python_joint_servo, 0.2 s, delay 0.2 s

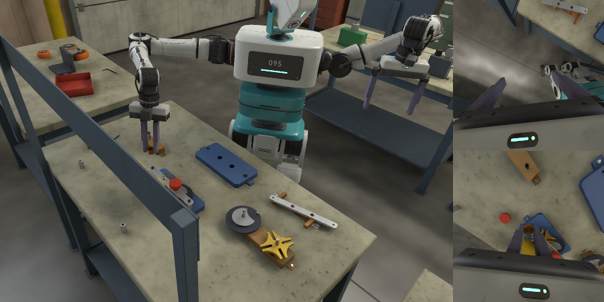R joints 106 75 -104 108 88 -80 29, 465 -388 116, 21 1 -98, -8 100 -1, 26. L joints 15 119 12 113 128 -102 27, 296 393 313, 0 0 -100, 0 -100 0, 128. Torso joints 379. Base. Camera 1364 60 862, -78 -15 -61, -21 98 3
right.servo_j([1.851, 1.307, -1.814, 1.888, 1.538, -1.390, 0.500])
right.gripper.move(0.026)
left.servo_j([0.260, 2.076, 0.212, 1.981, 2.230, -1.780, 0.470])
left.gripper.move(0.128)
torso.move(0.379)
base.move(0.000, 0.000, 0.000)

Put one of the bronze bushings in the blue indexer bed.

right.servo_j([1.846, 1.210, -1.765, 2.077, 1.577, -1.396, 0.514])
right.gripper.move(0.000)
left.servo_j([0.261, 2.075, 0.212, 1.981, 2.231, -1.780, 0.470])
